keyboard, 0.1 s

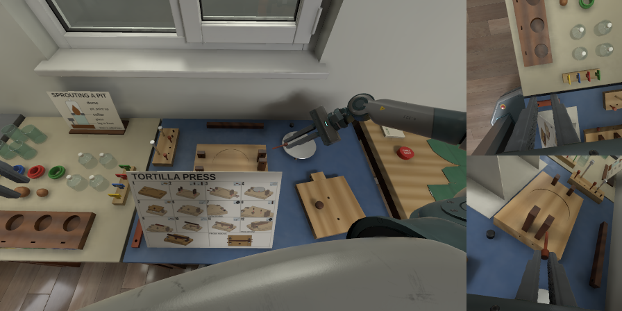R 213 616 452, -72 70 -1, -30 -28 91, 13. L -463 390 174, 0 100 0, 2 0 100, 23. Base. Head -14 57. Camera 739, 0 84 54, 100 0 0

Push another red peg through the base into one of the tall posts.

R> d1 f18 s4 k3 e3 j1 x13
